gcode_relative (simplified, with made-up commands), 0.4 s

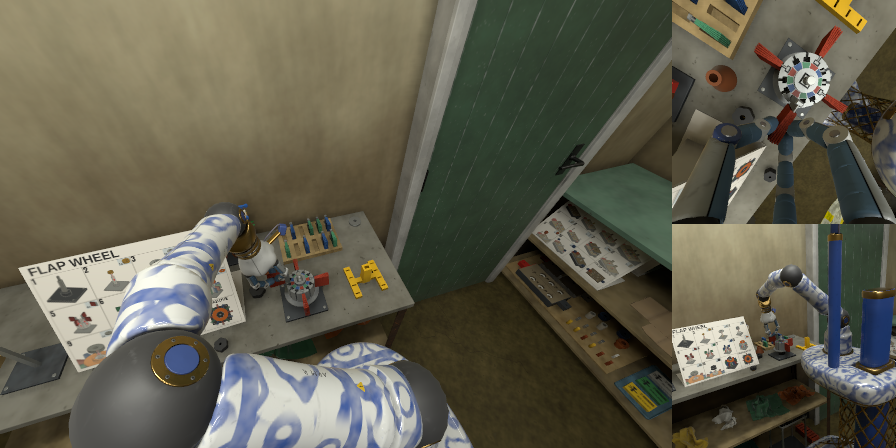R 430 174 156, 8 -20 -98, -100 -7 -7, 9, tips 0 -16 146, 8 7 144, -8 7 144. Base. Camera 17 128 747, 67 -21 -72, -30 -96 0

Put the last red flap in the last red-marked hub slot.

G91 G1 X0.1 Y0.0 Z-7.1 A0.2 B0.1 C-0.3 S0.0
M100 (thumb) 0.0 1.4 -0.9
M100 (middle) 0.9 0.0 -0.1
